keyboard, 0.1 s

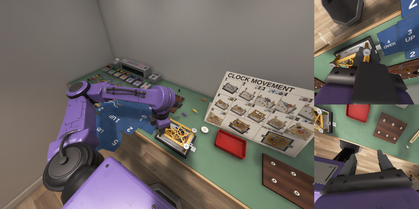R 379 223 60, 0 100 0, 100 0 -8, 62. L 15 450 260, 0 100 0, -32 0 95, 23. Base. Head 32 46. Camera 538, 0 72 69, 100 0 0

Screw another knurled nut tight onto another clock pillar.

L> a1 r1 z15
